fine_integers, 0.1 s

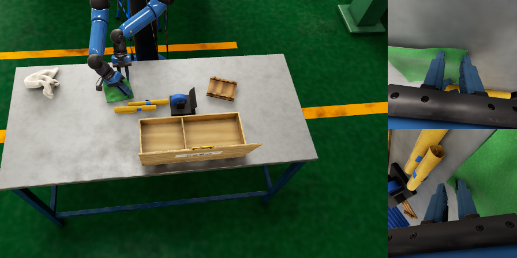R 529 -150 891, 34 56 -75, -38 -65 -66, 20. L 428 -158 881, 47 0 -88, 0 100 0, 27. Base. Camera 1534 -88 2312, -46 15 -88, 18 98 8
52925,-14976,89117,-23557,6406,-2461,1966,42831,-15797,88113,-6,26494,37,2696,0,0,0

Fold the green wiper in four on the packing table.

52944,-15007,89102,-23556,6405,-2449,1966,42842,-15788,87906,-14,26513,13,2687,1,13,3
